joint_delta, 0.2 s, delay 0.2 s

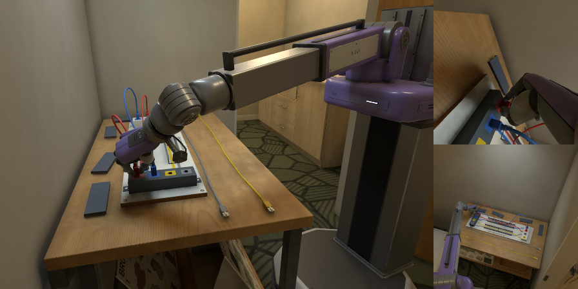R joints -14 82 274 -45 -66 26, 851 58 47, -17 -55 -82, 98 -20 -7, 0, tips 11 42 121, 16 62 122, 7 33 70, -8 29 63, -17 31 56. Torso joints 689. Base. Camera 936 709 349, -38 -86 -35, -91 41 0

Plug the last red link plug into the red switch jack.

R502493501505503498500t509535479i507461482m500500500r500500499l500500501
